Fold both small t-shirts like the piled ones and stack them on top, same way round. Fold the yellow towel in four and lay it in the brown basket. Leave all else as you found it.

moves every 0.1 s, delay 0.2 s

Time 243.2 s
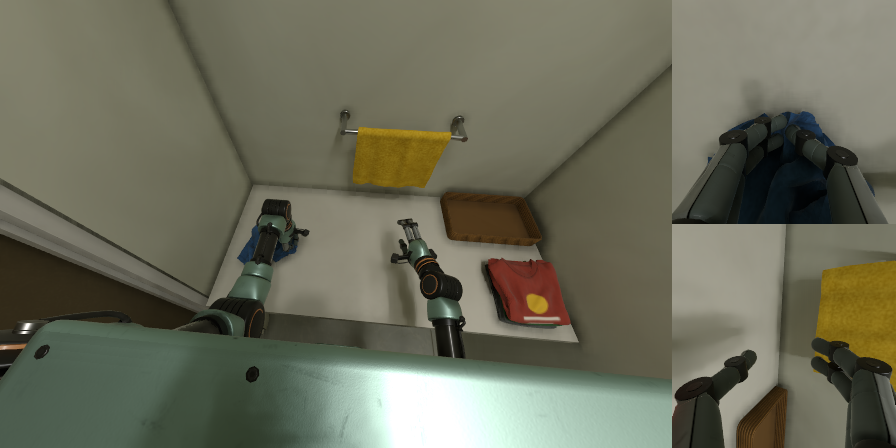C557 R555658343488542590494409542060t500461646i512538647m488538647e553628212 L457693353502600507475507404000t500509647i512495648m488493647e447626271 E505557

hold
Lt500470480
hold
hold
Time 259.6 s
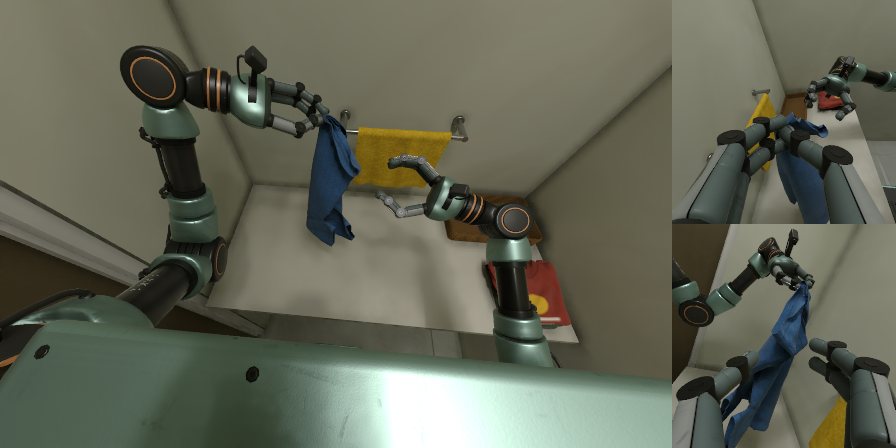C557 R528587333408489539539450578055t500464645i512535647m488535646e586626238 L492561348590538520507533406000t500503644i512494647m488502642e428607299 E505557

R496501502519503500500
R496501502519503500500
R496501502519504500500
R496501502519504500500
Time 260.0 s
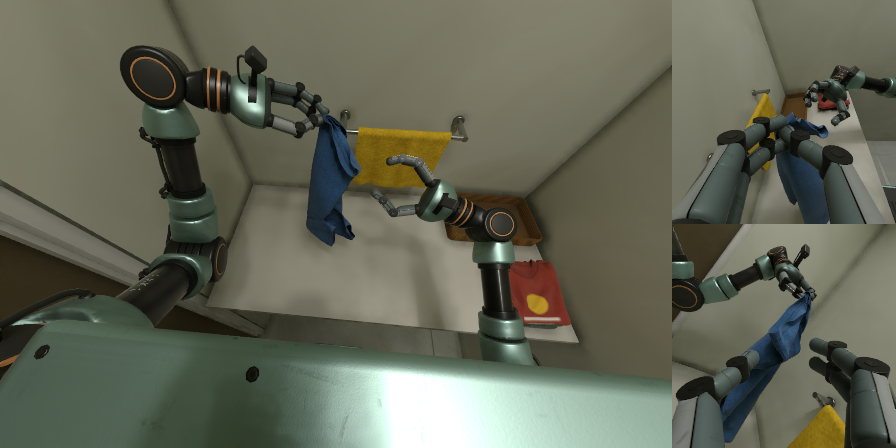C557 R526587335410479538542432560055t500464645i512536647m488536646e579628238 L492561348590538520507533406000t500503644i512494647m488502642e428607299 E505557

R496501502519503500500
R495500502518503500500
R491497503511502500500
R487495504505501499500
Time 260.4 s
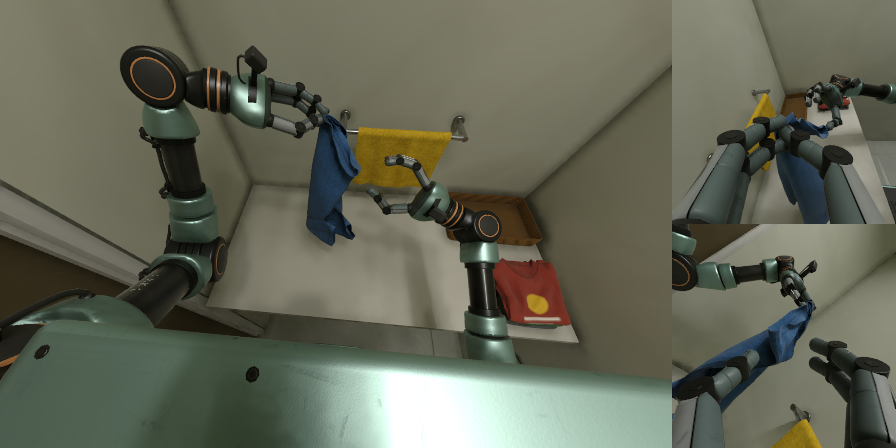C557 R525588336412469536544418537055t500464645i512536647m488536646e573629239 L492560348590538520507533406000t500503644i512494647m488502642e428607299 E505557

R485494505
R485494505
R484493505
R484493504
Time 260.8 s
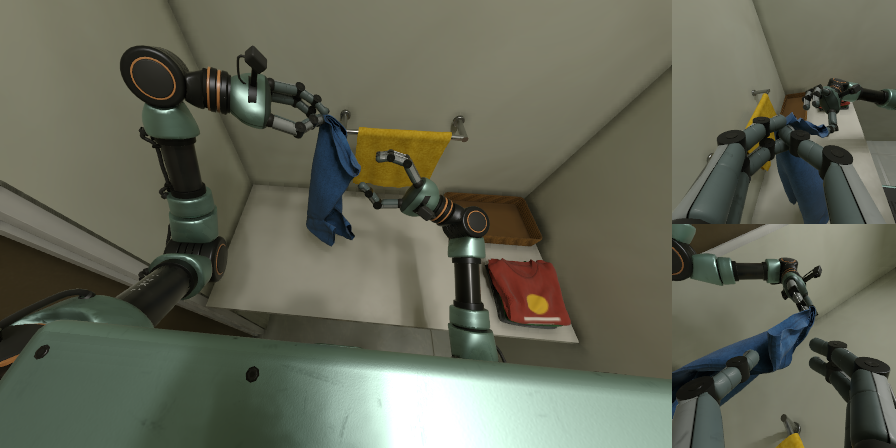C557 R519586338412467535544415530055t500463645i512536647m488536646e566630242 L492561348590538520507533406000t500503644i512494647m488502642e428607299 E505557

R485493504
R485493504
R488494504
R492496502
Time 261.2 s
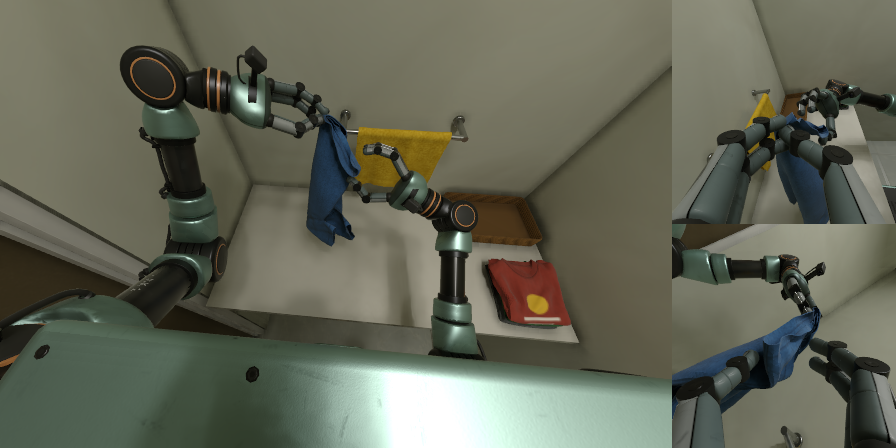C557 R513583341412467535544415531055t500463645i512536647m488536646e557629245 L492561348590538520507533406000t500503644i512494647m488502642e428607298 E505557

hold
hold
hold
R500499499
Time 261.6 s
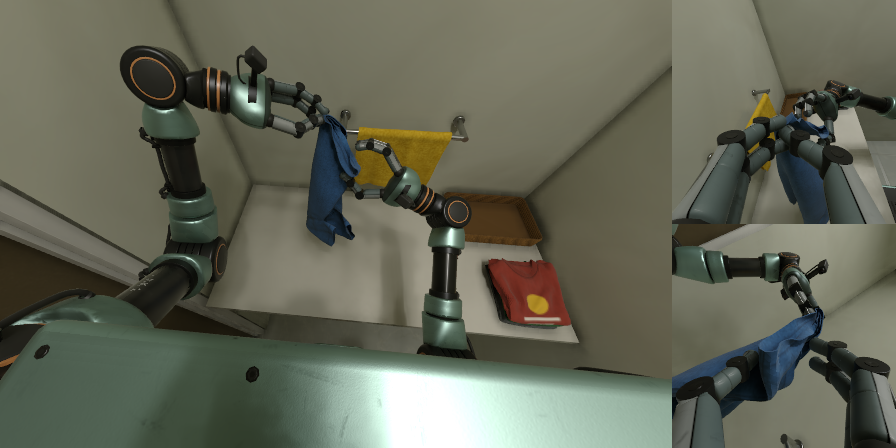C557 R510582342412467535544415531055t500463645i512536647m488536646e552629247 L492561348590538520507533406000t500503644i512494647m488502642e429607298 E505557

hold
hold
Rt500505500i500495500m500495500
hold
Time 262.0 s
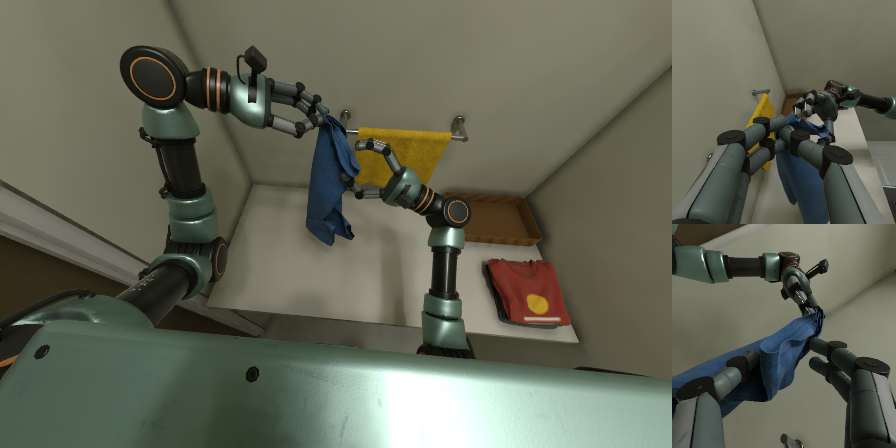C557 R510582342412467535544415531055t500463645i512536647m488536646e552629247 L492561348590538520507533406000t500503644i512494647m488502642e428607298 E505557

Ri500495500
Rt500505500i500495500m500495500
Rt500505500i500495500m500495500
Rt500505500i500495500m500495500
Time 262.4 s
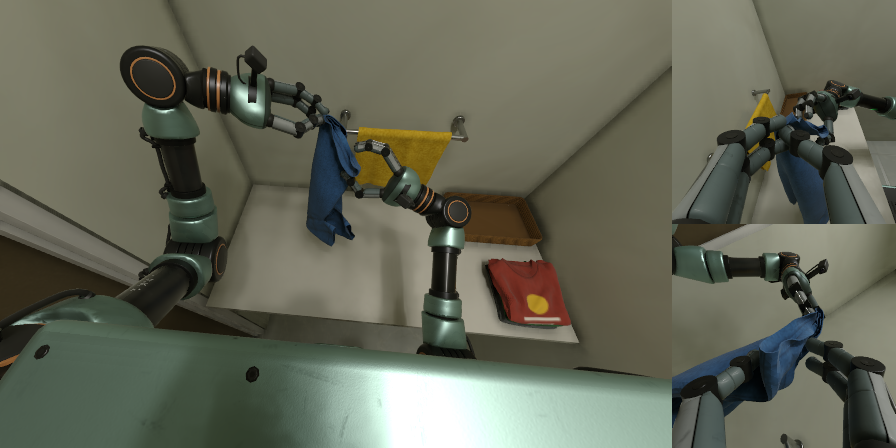C557 R510582342412467535544415531046t500468645i512531647m488531646e552629247 L492561348590538520507533406000t500503644i512494647m488502642e428607298 E505557

Rt500505500i500495500m500495500
Rt500505500i500495500m500495500
Rt500505500i500495500m500495500
Rt500505500i500495500m500495500
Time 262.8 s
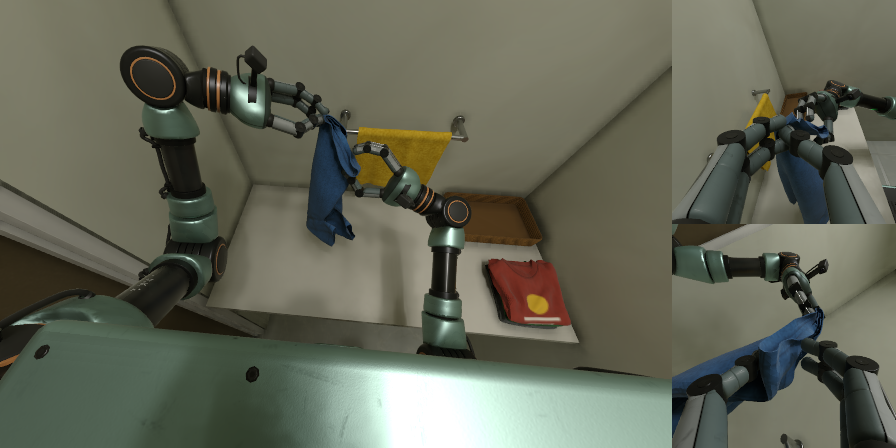C557 R510582342412467535544415531035t500474645i512526647m488526646e552629247 L492561348590538520507533406000t500503644i512494647m488502642e428607298 E505557

Rt500505500i500495500m500495500
Rt500505500i500495500m500495500
Rt500505500i500495500m500495500
Rt500505500i500495500m500495500
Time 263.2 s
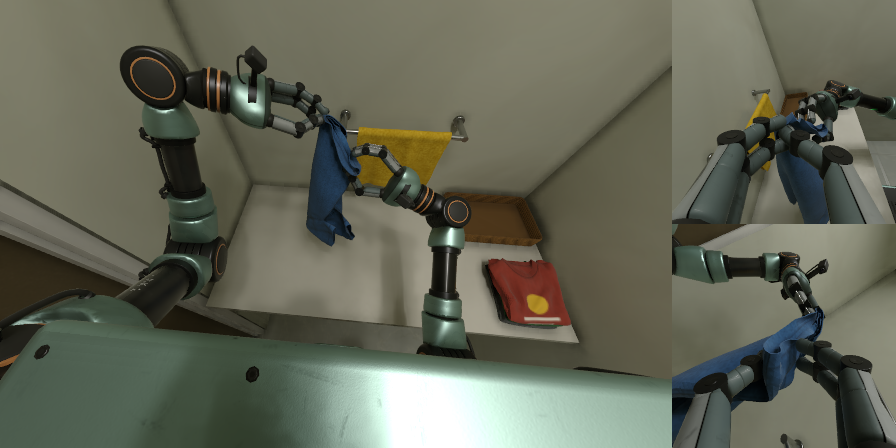C557 R510582342412467535544415531023t500480645i512520647m488520646e552629247 L492561348590538520507533406000t500503644i512494647m488502642e428607298 E505557

Rt500504500i500495500m500495500
Rt500505500i500495500m500495500
Rt500504500i500495500m500495500
Rt500504500i500495500m500495500
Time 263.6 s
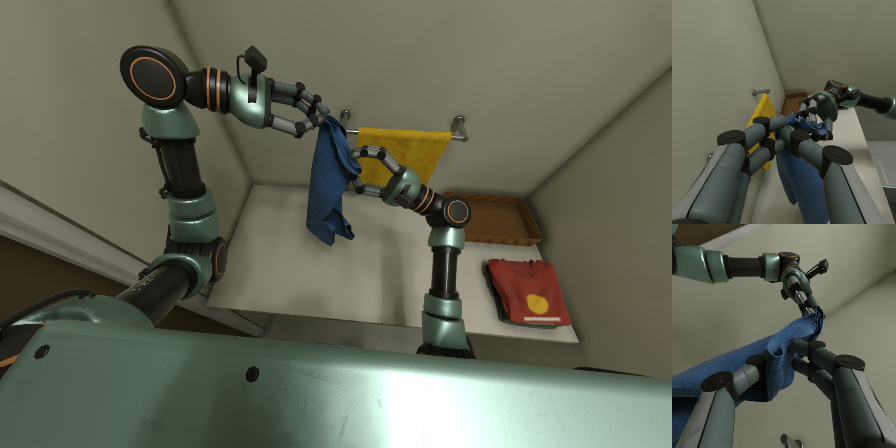C557 R510582342412467535544415531012t500485645i512514647m488515647e552629247 L492561348590538520507533406000t500503644i512494647m488502642e428607298 E505557

Rt500505500i500495500m500495500
Ri500495500m500495500
Rt500505500i500495500m500495500
Rt500505500i500494500m500495500
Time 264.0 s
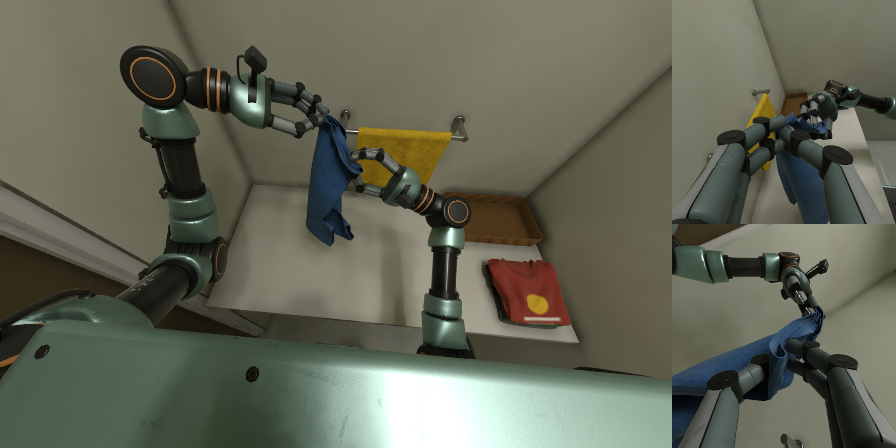C557 R510582342412467535544415531002t500490645i512509647m488509647e552629247 L492561348590538520507533406000t500503644i512494647m488502642e428607298 E505557

Rt500505500i500494500m500494500
Rt500506499i500493499m500493499
Rt500507497i500493497m500493497
Rt500520490i500484492m500484492
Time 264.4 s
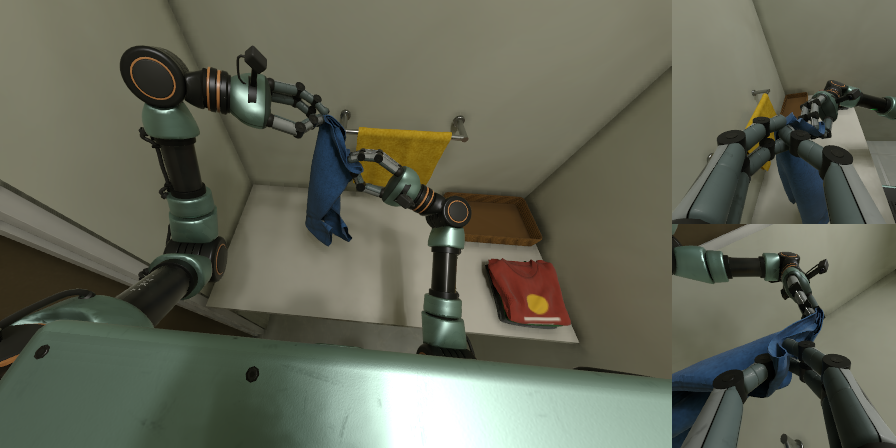C557 R510582342412467535544415531000t500492647i512506648m488507648e552629247 L492561348590538520507533406000t500503644i512494647m488502642e428607298 E505557

Rt500530481i500476486m500476486
Rt500533479i500474485m500473485
Rt500532479
hold
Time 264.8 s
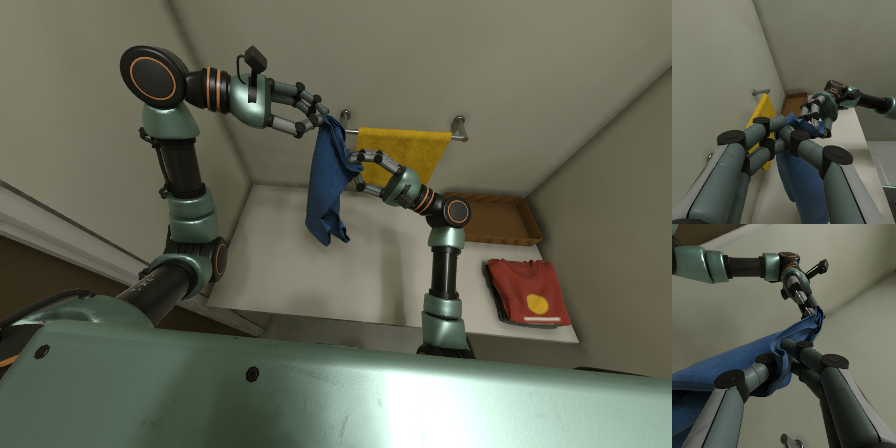C557 R510582342412467535544415531000t500493646i512504647m488506648e552629247 L492561348590538520507533406000t500503644i512494647m488502642e428607298 E505557

hold
hold
hold
hold
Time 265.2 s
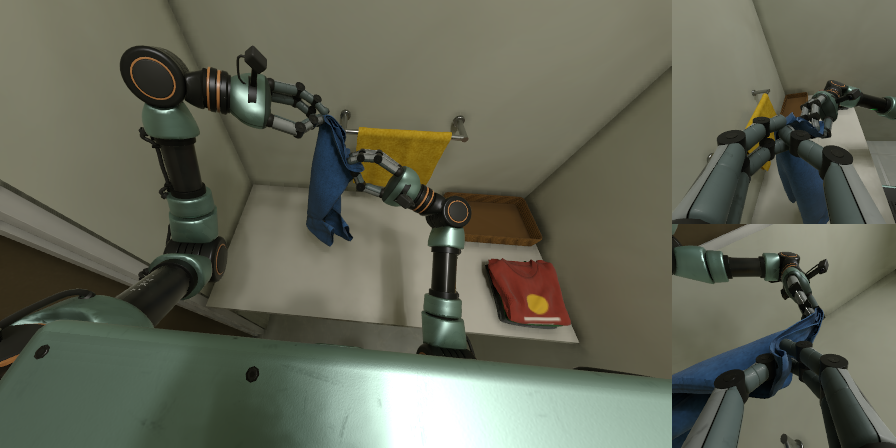C557 R510582342412467535544415531000t500494646i512503647m488506648e552629247 L492561348590538520507533406000t500503644i512494647m488502642e428607298 E505557

hold
hold
hold
hold
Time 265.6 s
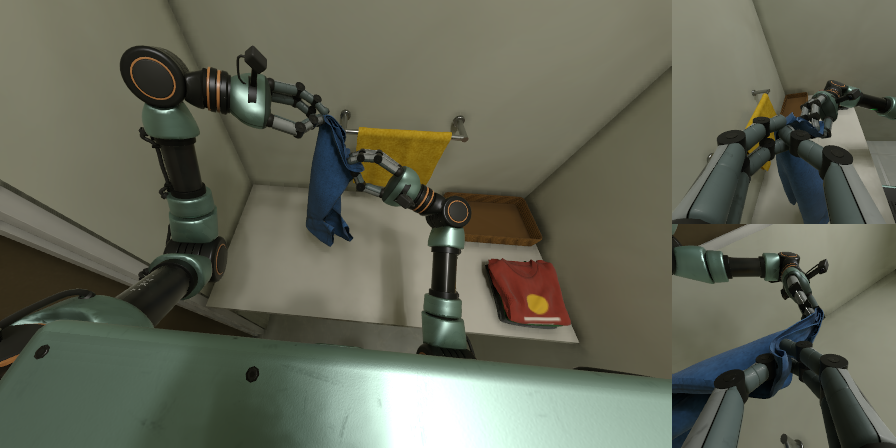C557 R510582342412467535544415531000t500494646i512503647m488506648e552629247 L492561348590538520507533406000t500503644i512494647m488502642e428607298 E505557

hold
hold
hold
hold
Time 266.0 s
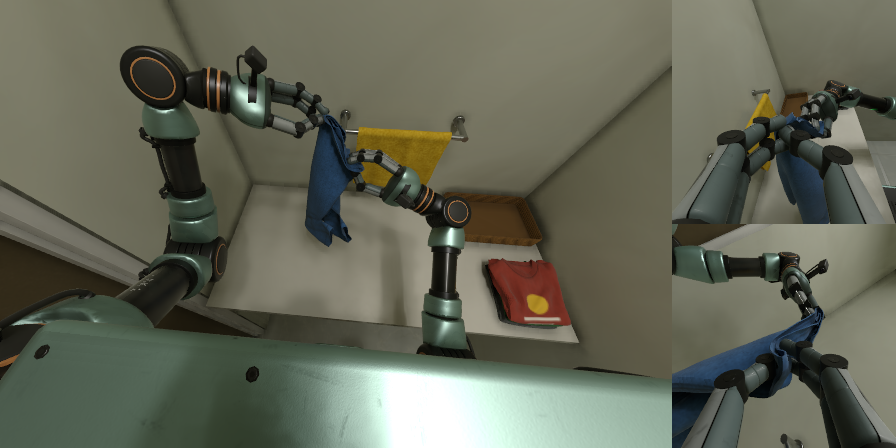C557 R510582342412467535544415531000t500494646i512503647m488506648e552629247 L492561348590538520507533406000t500503644i512494647m488502642e428607298 E505557

hold
hold
hold
hold
